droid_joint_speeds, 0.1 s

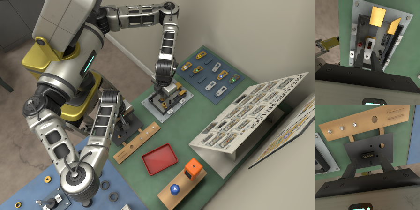R joints 99 37 -104 142 -92 79 -46, 249 -106 51, 0 0 -100, -49 -87 0, 61. L joints 85 31 -90 111 88 -91 140, 369 83 42, -6 3 -100, 86 -50 -6, 20. Torso joints 382. Base. Camera 551 -396 896, -20 43 -88, 95 31 -6

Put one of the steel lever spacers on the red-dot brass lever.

[0.00, 0.00, 0.00, 0.00, 0.00, 0.00, 0.00, 0.45, -0.04, 0.00, -0.03, -0.01, -0.05, 0.03, 0.00, 0.85, 0.000, 0.000, 0.000, 0.00]
